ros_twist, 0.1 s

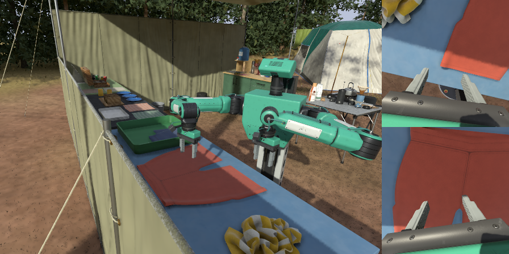R 662 -209 172, 0 0 -100, -18 -98 0, 69. L 529 110 180, 0 0 -100, -34 -94 0, 69. Base. Camera 1485 363 670, -78 -53 -34, -57 82 3

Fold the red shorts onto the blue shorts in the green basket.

right_twist: {linear: {x: 0.193, y: 0.038, z: -0.083}, angular: {x: 0.00, y: 0.00, z: -0.27}}
right_gripper: {position: 0.062}
left_twist: {linear: {x: -0.022, y: -0.017, z: -0.108}, angular: {x: -0.02, y: 0.01, z: -0.14}}
left_gripper: {position: 0.062}
cmd_vel: {linear: {x: 0.000, y: 0.000}, angular: {z: 0.00}}
